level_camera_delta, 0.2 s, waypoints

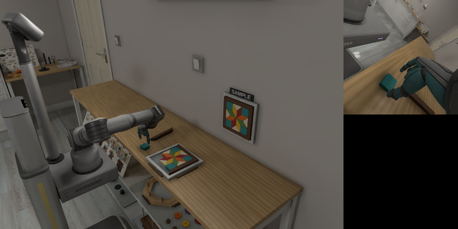R -182 707 1153, -1 100 2, -67 -2 74, 38, tips 13 4 105, 13 74 105, 5 36 62. Base. Camera 764, -2 44 90, 100 5 0

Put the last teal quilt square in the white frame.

R498508502501499501499t500500500i500500500m500500499 B500500500
